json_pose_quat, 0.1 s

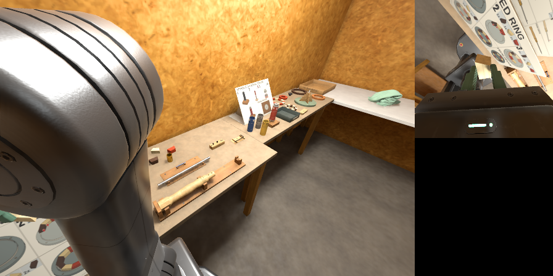R 300 170 358, -7 -6 -100, 83 -55 -3, 28. Base. Camera -101 -53 689, 63 -49 -60, -61 -79 0
{"arm": {"position": [0.300, 0.170, 0.358], "rotation": [0.008, 0.880, 0.473, -0.044], "gripper": 0.028}, "base": [0.000, 0.000, 0.000]}

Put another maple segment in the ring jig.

{"arm": {"position": [0.294, 0.226, 0.357], "rotation": [0.019, 0.849, 0.526, -0.049], "gripper": 0.000}}
